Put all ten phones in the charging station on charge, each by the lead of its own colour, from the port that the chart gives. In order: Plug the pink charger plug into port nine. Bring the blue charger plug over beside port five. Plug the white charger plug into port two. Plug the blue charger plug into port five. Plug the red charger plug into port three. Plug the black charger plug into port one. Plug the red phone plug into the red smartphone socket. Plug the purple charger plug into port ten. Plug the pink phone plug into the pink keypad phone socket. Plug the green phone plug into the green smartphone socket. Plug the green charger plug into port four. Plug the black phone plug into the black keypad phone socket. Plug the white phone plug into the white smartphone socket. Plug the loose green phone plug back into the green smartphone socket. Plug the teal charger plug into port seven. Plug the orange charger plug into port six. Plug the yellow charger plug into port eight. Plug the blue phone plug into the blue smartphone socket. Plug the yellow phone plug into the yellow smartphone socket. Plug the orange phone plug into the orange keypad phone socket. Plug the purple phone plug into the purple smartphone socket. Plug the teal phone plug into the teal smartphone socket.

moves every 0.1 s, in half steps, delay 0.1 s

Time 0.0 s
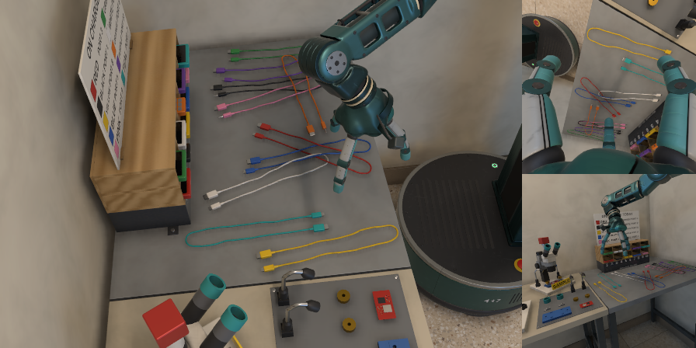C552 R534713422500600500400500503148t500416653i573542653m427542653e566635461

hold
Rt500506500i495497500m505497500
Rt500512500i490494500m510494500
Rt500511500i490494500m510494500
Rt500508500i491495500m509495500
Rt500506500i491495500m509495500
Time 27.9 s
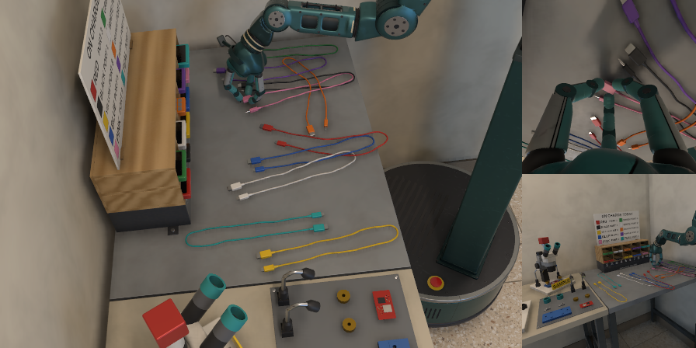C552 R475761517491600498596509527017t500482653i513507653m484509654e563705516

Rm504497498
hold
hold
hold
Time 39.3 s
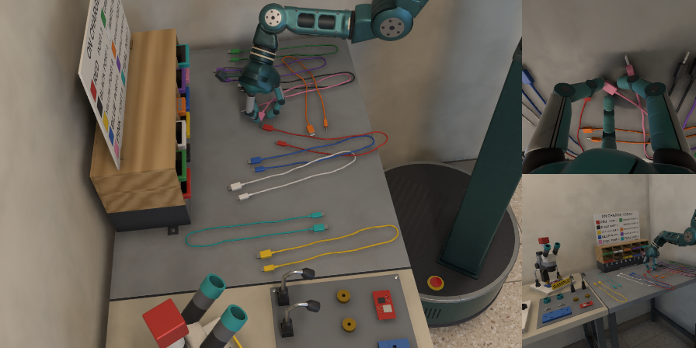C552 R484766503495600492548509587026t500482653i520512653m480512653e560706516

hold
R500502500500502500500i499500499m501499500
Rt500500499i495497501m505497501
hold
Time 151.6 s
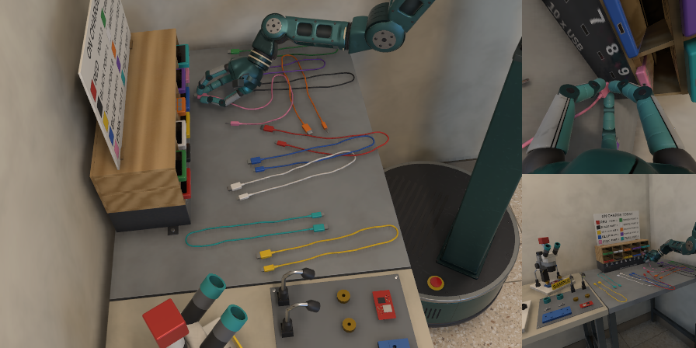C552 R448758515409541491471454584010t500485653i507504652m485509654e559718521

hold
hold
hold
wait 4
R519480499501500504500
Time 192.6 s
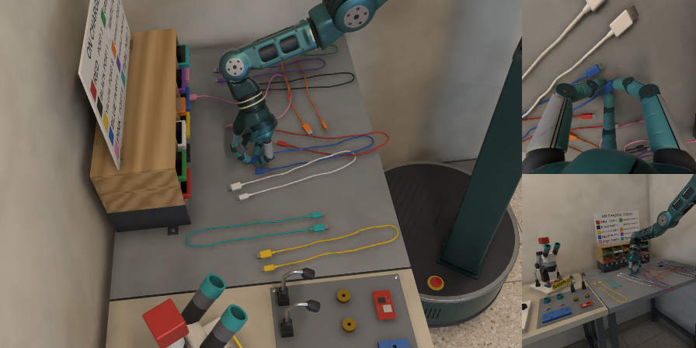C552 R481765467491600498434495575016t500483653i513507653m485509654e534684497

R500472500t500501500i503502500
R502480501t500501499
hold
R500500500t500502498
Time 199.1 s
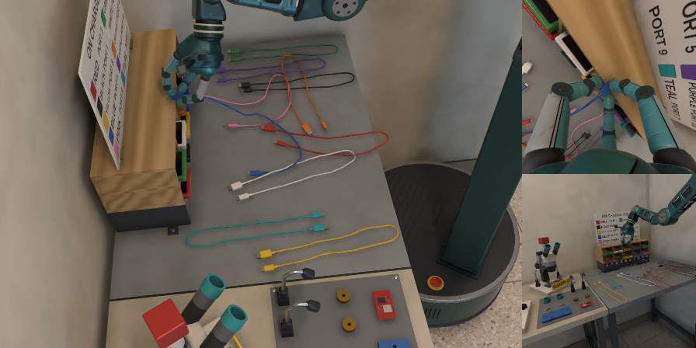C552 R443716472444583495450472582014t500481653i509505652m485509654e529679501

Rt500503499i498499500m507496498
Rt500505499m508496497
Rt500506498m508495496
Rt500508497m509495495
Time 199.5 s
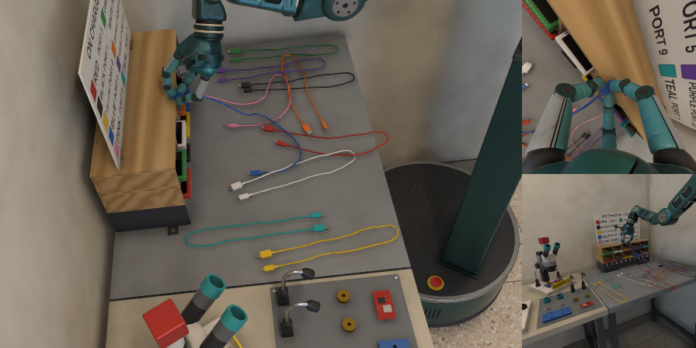C552 R443716472444583495450472582012t500483653i509505653m486508654e529679501

Rt500508496
Rt500509496i497498498
hold
hold
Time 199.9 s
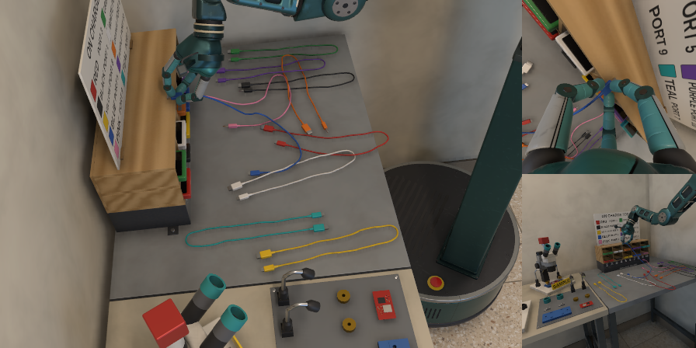C552 R443716472444583495450472582012t500484653i509505653m486508654e529679501

R499496502
R503490503
R515490504499500504500
R528496504497500510500
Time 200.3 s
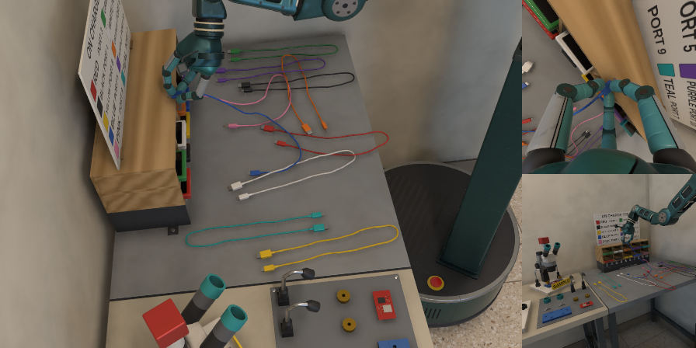C552 R444715472444582494450472582012t500484653i509505653m486508654e530681501

R532506503498500522500
R532514503496500536500
R527530501495500548500
R518542501494500557500
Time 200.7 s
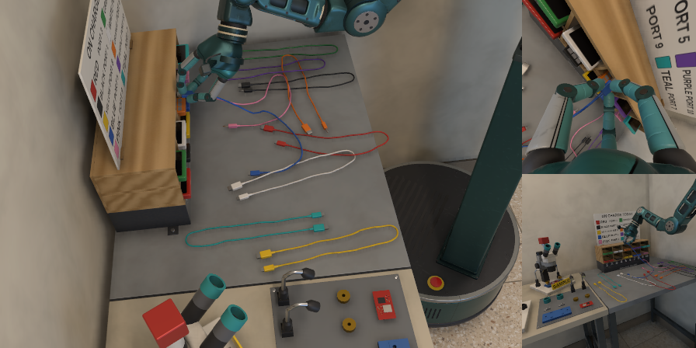C552 R450718473426567492458463583012t500484653i509505653m486508654e546695503

R510546501495500561500
R504540501494500559500
R485524500496500536500
R470510502500500515500
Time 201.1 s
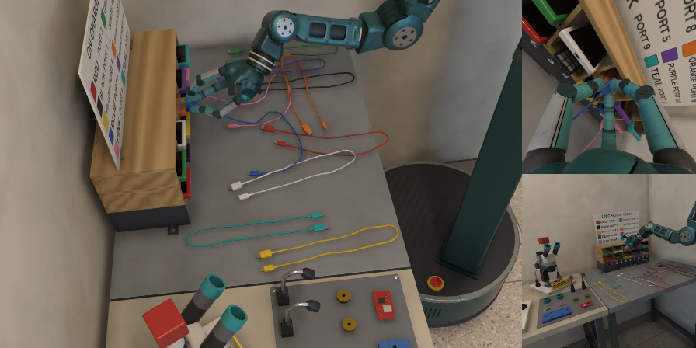C552 R450725473407535490474453585012t500484653i509505653m486508654e563705506

R471500500
R484500500
R496494499
R502488501
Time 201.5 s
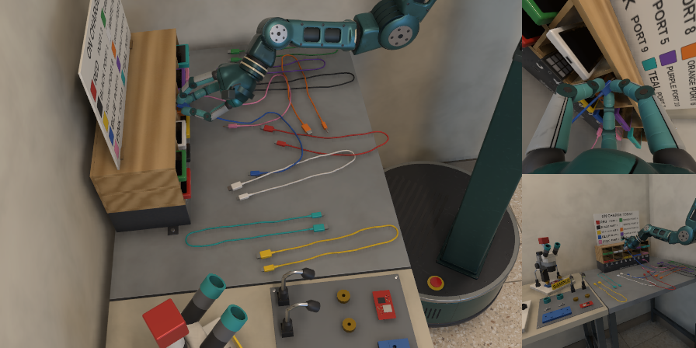C552 R446724473406534490474453584012t500484653i509505653m486508654e560703506

R506486502
R506488502
R506486502t500501499i501500500
R504486499
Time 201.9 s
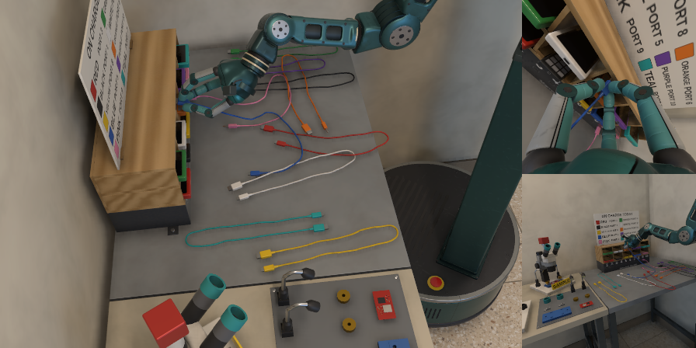C552 R447722473406534490474453584010t500483653i507504651m486508654e561704506

R504486499
R504488499t500506498m506496497
Rt500509497m505497498
Rt500512495
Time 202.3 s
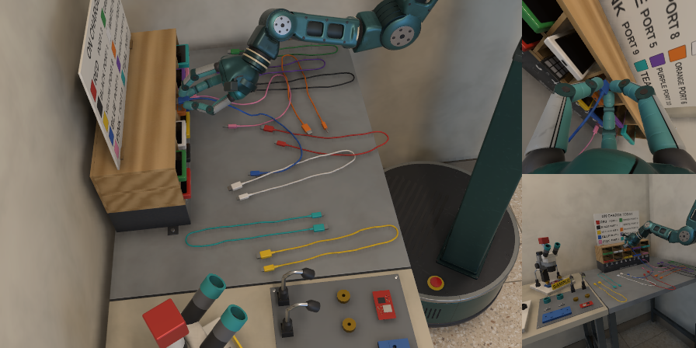C552 R448719473406534490474453584012t500482653i509505652m488507653e561704506

R504502501
R508504502
hold
hold
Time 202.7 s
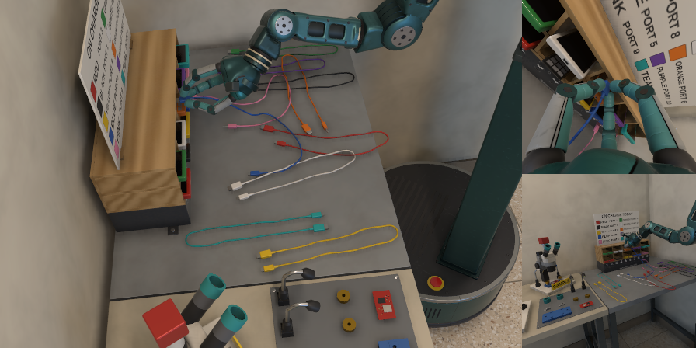C552 R449720473406534490474453584011t500485652i509505652m485508654e562704506

hold
hold
R522512502
R541530503
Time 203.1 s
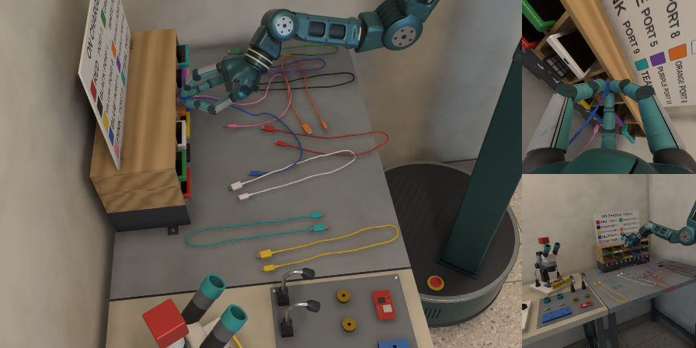C552 R450721473406534490474453584011t500485652i509505652m485509654e563705506

R541558503498498499500
R527580501497498497500
R514596502
R504598501
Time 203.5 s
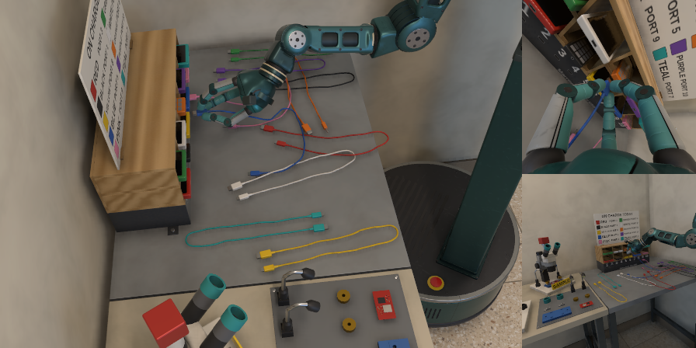C552 R456739474407535489473454585011t500485652i509505652m485509654e570707508

R496596499501500496500
R490590497502502492500
R480568496503502490500
R474548497503500490500
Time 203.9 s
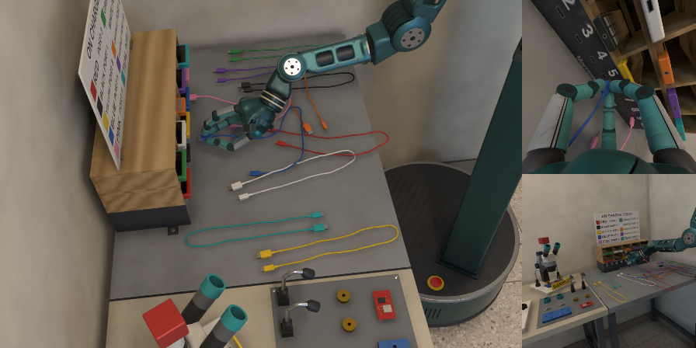C552 R454755473408539491472454585011t500485652i509505652m485509654e564705506

R480524498
hold
R500500500
hold
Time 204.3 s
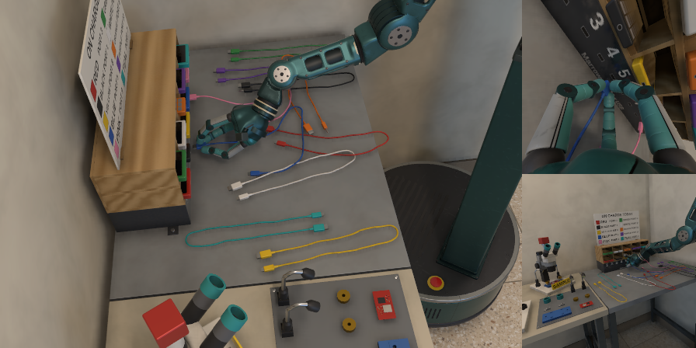C552 R452758473409541491471455584011t500485652i509505652m485509654e560703505

Rt500499501i498499501m506496499
Rt500498501i498499500m509495496
Rt500498501
Rt500501499
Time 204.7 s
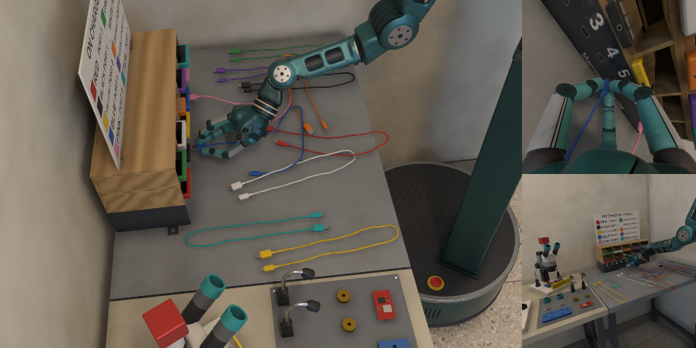C552 R452758473409541491471455584011t500480654i507504652m488507654e559703505

Rt500506497m507496497
Rt500510495m507496497
Rt500513493
hold
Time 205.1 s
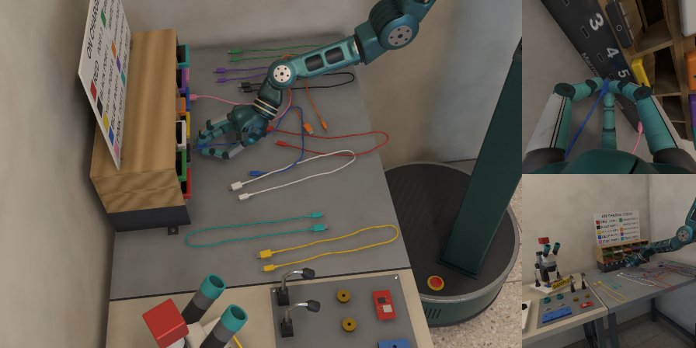C552 R452758473409541491471455584010t500482653i507504652m488507654e559703505

Rt500503500
Rt500503501
Rt500504501
Rt500508499
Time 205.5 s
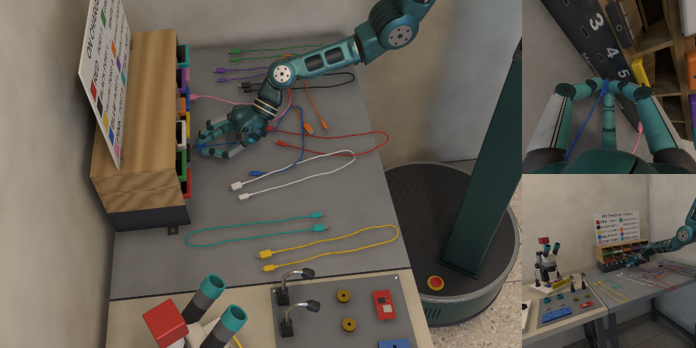C552 R452758473409541491471455584010t500481655i507504652m489507654e559703505

Rt500511496
Rt500513493m508495496
Rt500515491
Rt500513490
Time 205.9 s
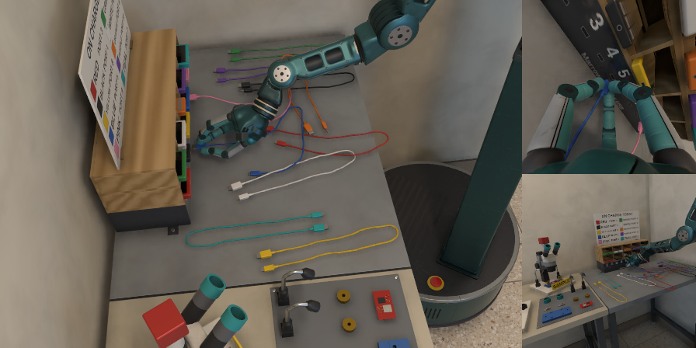C552 R452758473409541491471455584010t500485653i507504652m486508655e559703505

Rt500512490
Rt500509493
Rt500506497
hold
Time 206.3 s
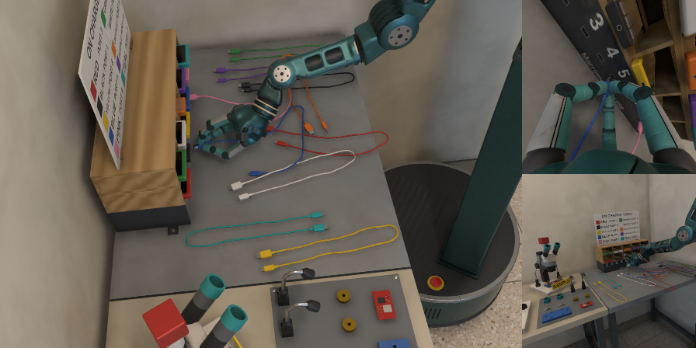C552 R452758473409541491471455584009t500488648i507504652m484509656e559703505

hold
hold
hold
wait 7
R497502497513510499500
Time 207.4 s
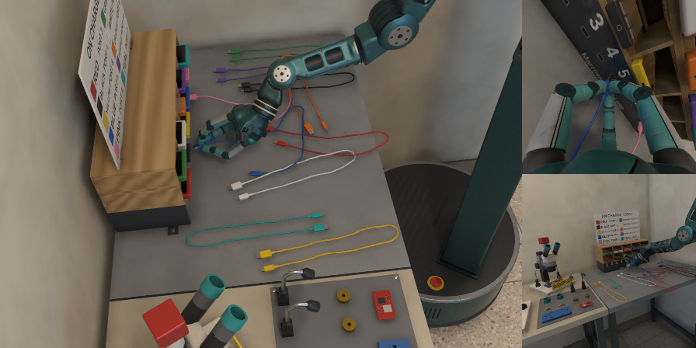C552 R452758473409541491471455584010t500487649i507504652m484509656e559703505

R495504495525520501500
R492500492529524502500
R492502492529524502500
R492500492531524502500
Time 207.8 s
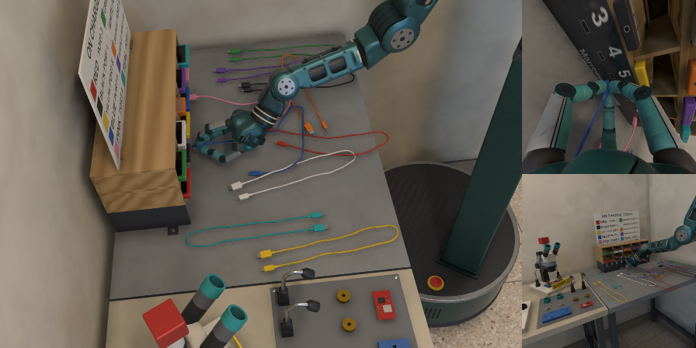C552 R450758473409540509482441579010t500487649i507504652m484509656e558702499

R491500493529522502500
R493500496516514500500
R494500498506506500500
R496500501
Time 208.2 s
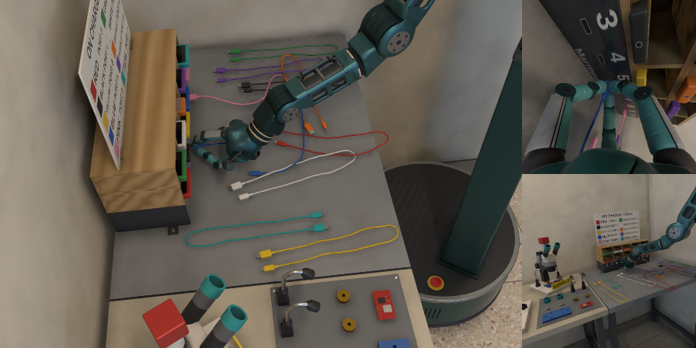C552 R449759472411537527492429570010t500487649i507504652m484509656e553698493

R496500501
hold
R498500501
R498498501
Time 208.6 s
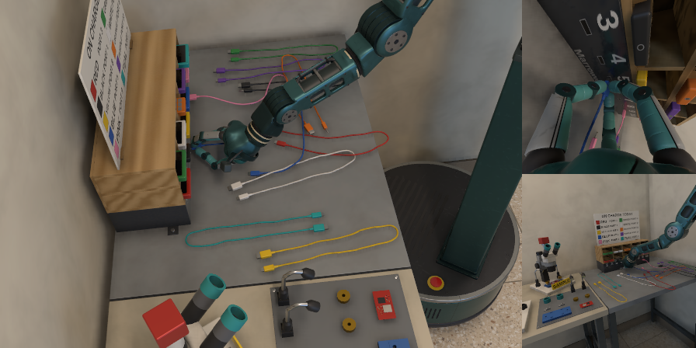C552 R448759472411536527492429569010t500487649i507504652m484509656e553697493

R498496501
R498498499
hold
R496500499
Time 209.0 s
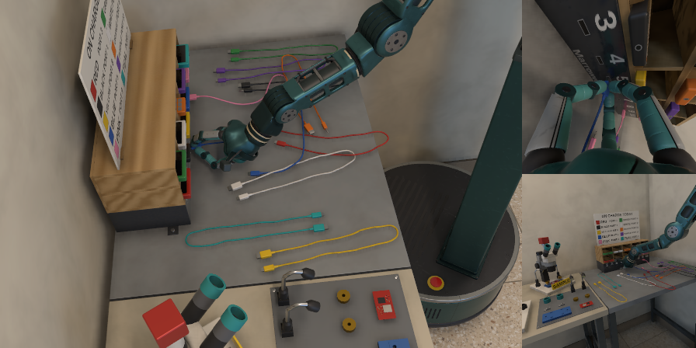C552 R448758472411537527492429570010t500487649i507504652m484509656e553697493

R494500498
hold
hold
hold
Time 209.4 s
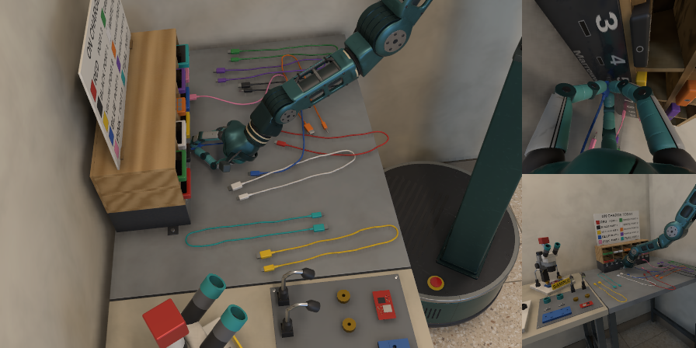C552 R448759472411537527492428569010t500487649i507504652m484509656e552697493

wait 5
R494498500
R492498500
hold
R492498500
R490500499
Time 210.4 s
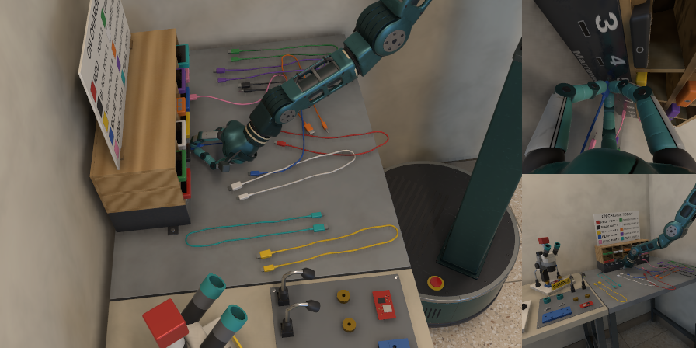C552 R447759472411537527492429569009t500487649i507504652m484509656e551697493

R490498499
R490496499
hold
hold
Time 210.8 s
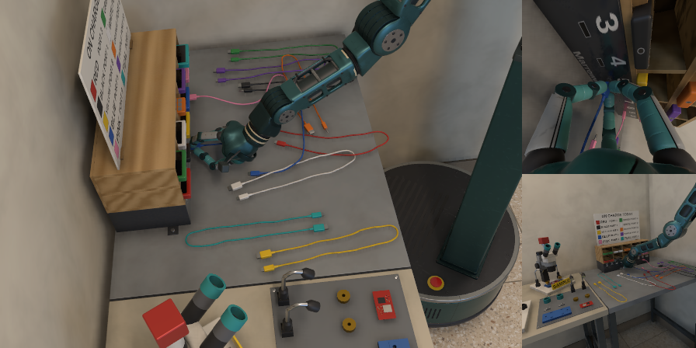C552 R447759472411537527492429569009t500488649i507504652m484509656e551696492

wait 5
R490494499494500500500
R490494499489500501500
R489494501491500502500
R491496502498500501500
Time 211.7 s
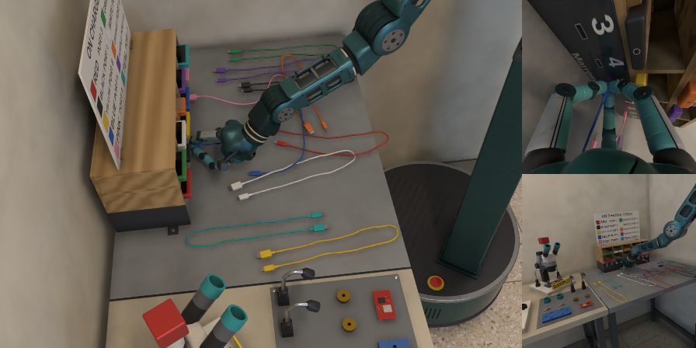C552 R447758471411539526492432573009t500488649i507504652m484509656e551697493

R489500501510498503500
R490502499520498504500
R490500497516500502500
hold
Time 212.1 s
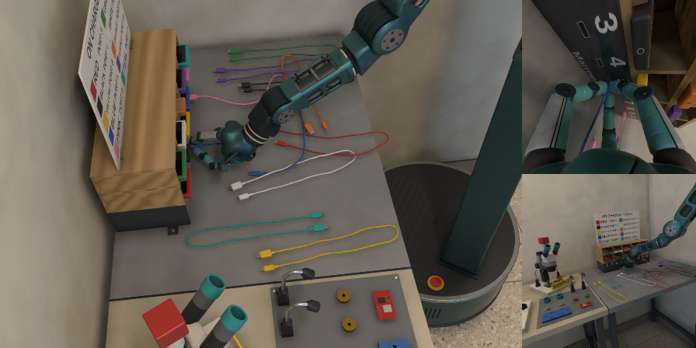C552 R447759471411536528492426567009t500488648i507504652m484509656e549695491

R490494499496500501500
R490492499489500501500
R489494501
hold
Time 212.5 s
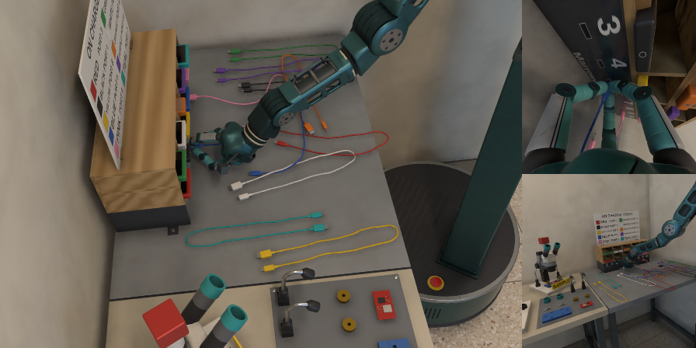C552 R447759471411537528492428569009t500489648i507504652m484509656e550695492

R490496499
hold
hold
hold
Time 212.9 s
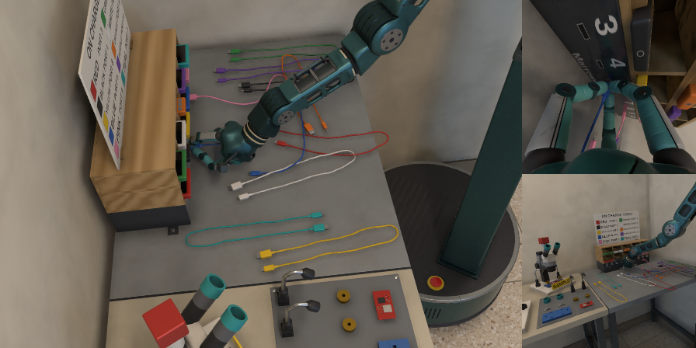C552 R446759471411537528492428569009t500489648i507504652m484509656e550695492

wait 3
R490494499496498501500
R489492501491498502500
R489494501491500502500
R489496501498500501500
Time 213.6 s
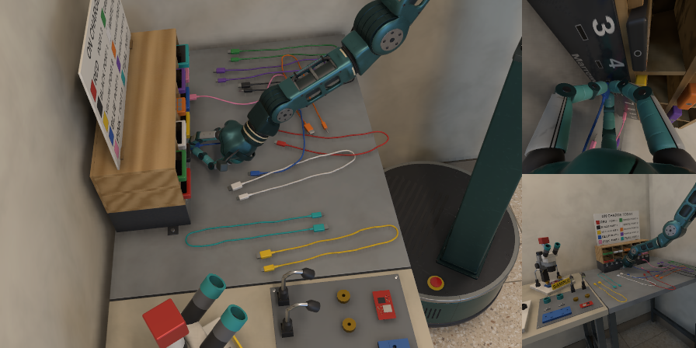C552 R446758471411538526492431572009t500489648i507504652m484509656e550696493

R489498501510500503500
R488500499516500502500
R488500499508500502500
R488496499498500501500
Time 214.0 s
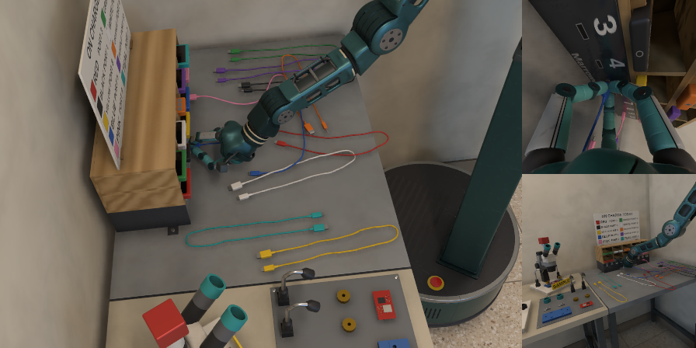C552 R446759471411536529492427568009t500489648i507504652m484510656e549694491

R489494501494500500500
hold
R490496499499498502500
R490496499
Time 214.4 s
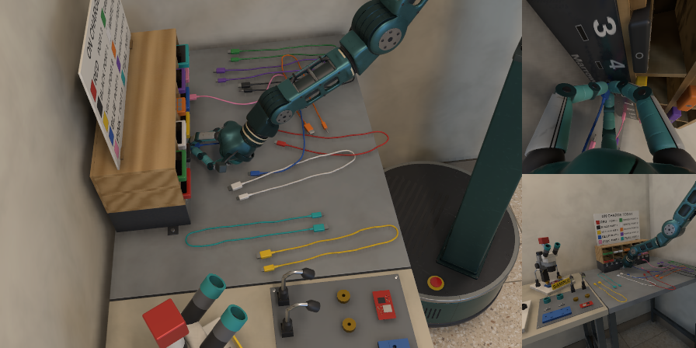C552 R446759471412537528492429570008t500489648i507504652m483510656e549695492

hold
hold
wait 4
R494496500
R498498501
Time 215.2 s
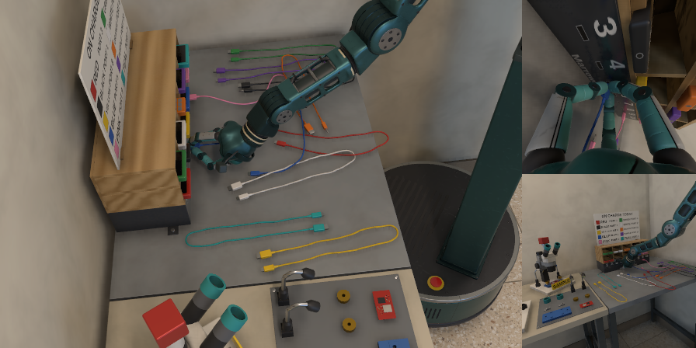C552 R446759471411537527492429570008t500489648i507504652m483510656e549695492

R499498502
R499500502
R499500502
hold
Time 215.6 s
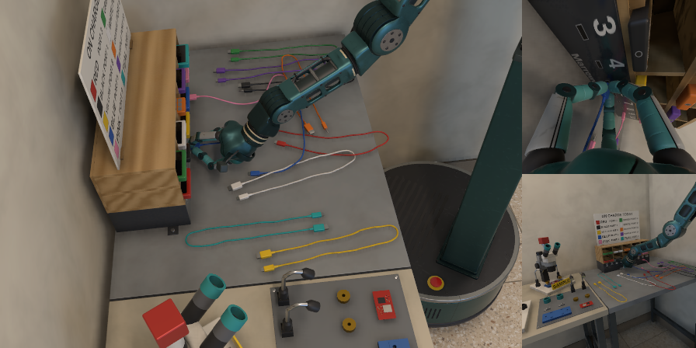C552 R446759471411537527492429570009t500489648i507504652m484509656e550696492

hold
Rt500495500m496502498
Rt500492500m492504499
Rt500490500
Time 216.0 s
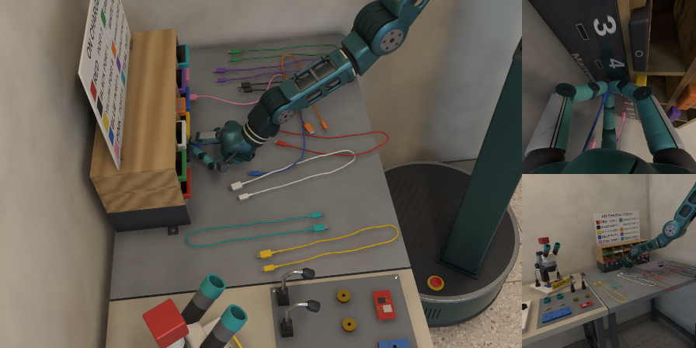C552 R446759471411537527492429570011t500486648i507504652m482510655e550696492

Rt500494500m493504498
Rt500499502m500500497
Rt500501503m503499498
Rt500500503
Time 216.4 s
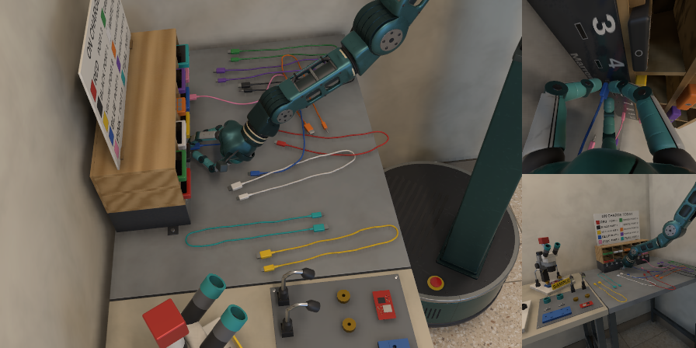C552 R446759472411537527492429570020t500479649i507504652m477513652e550696492

hold
Rt500499501
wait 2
R509502505487492501500
R516502509477482500500
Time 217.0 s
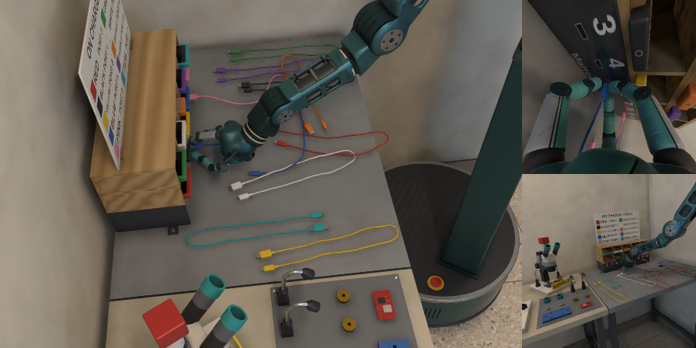C552 R446759471411537526491429570019t500478652i507504652m479512652e552697494

R520502512471476500500
R516498511470476502500
R516500511470476502500
R515500506473478501500
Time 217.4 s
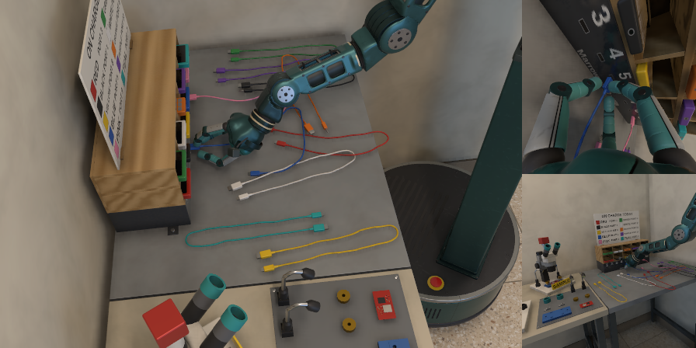C552 R451759473408540500477447582019t500478652i507504652m479512652e559703503

R510498503483486501500
R504498501493494502500
hold
hold
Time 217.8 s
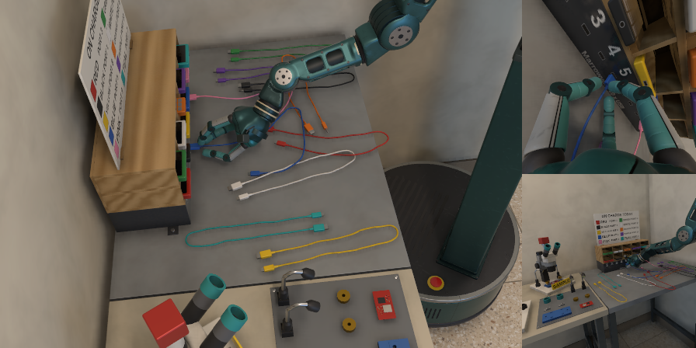C552 R452759473408539491472454584019t500478652i507504652m479512652e560703505

Rt500508500i507504500m508495500
Rt500510500m508496501
Rm508495500
Rm505497500
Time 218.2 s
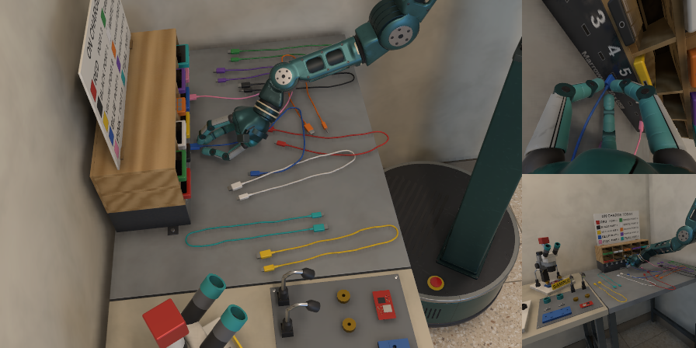C552 R452759473408539491472454584013t500486652i512507652m485509653e560703505

hold
hold
hold
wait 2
R496500499
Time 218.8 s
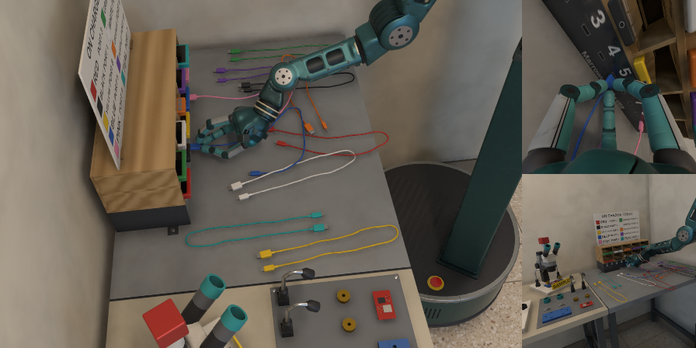C552 R452759473408539491472454584010t500488652i514508652m489506653e560703505

R494498500
R492498500
R492498500
R490498497t500499501
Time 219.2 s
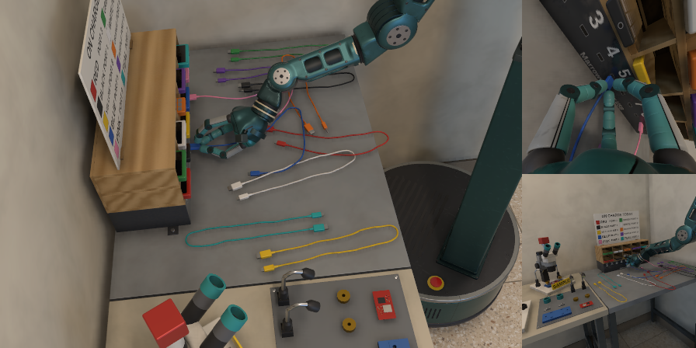C552 R451759473408539491472454584010t500488652i514508652m489506653e558703505

R490498499m502499499
R490496499t500499502
Rm503498498
hold
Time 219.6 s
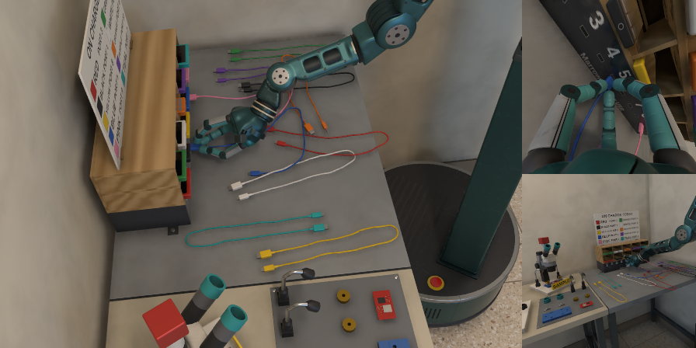C552 R451759473409540491472454584010t500488653i514508652m489506653e558702505

Rt500499500
hold
R487496501
R487494501
R487494501
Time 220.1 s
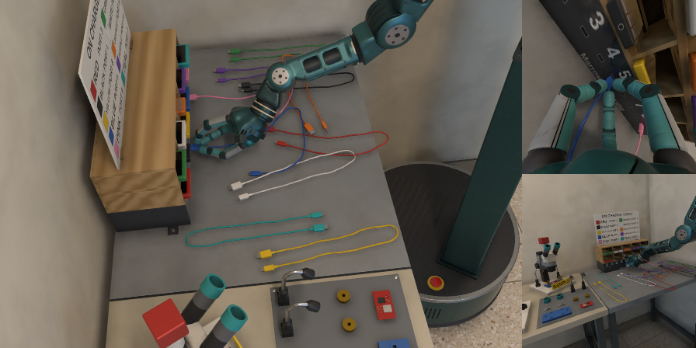C552 R450759473409540491472454584010t500488653i514508652m489506652e557702505

R485494500
R484496500
R483496501
R481496501
